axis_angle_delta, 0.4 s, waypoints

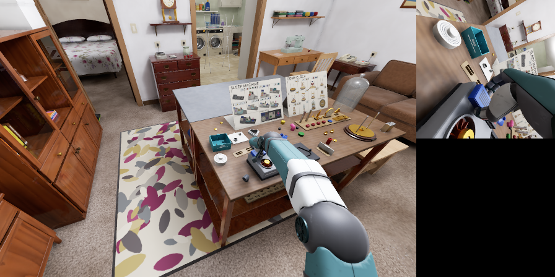R 474 650 82, 40 -1 -92, 8 100 2, 36, tips 14 21 124, 20 72 125, 4 72 124. Base. Head 63 40. Camera -23 247 667, 35 68 -64, 89 -45 0

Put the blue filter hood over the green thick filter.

position: -0.1 -0.1 -1.0; rotation: -0.88 0.47 -0.06 0.7; gripper: 2.1; thumb: 0.4 3.6 -1.2; index: 0.0 -2.2 -0.7; middle: 0.0 -1.2 -0.4
base: 0.0 0.0 0.0
head: -0.1 0.0
